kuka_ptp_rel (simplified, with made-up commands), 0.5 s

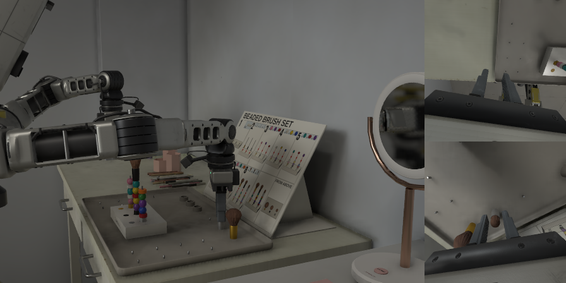R joints 96 12 -102 54 -79 85 -125, 575 -94 792, 0 0 -100, 24 97 0, 29. L joints 126 65 -107 120 -69 97 -130, 353 266 907, 0 0 -100, -7 -100 0, 30. Torso joints 241. Base. Camera 227 -1116 1147, 30 94 -16, 95 -30 0

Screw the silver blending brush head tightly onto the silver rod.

R: PTP_REL {A1 -0.96, A2 -0.10, A3 -0.27, A4 -0.21, A5 -0.44, A6 -0.91, A7 -0.08}
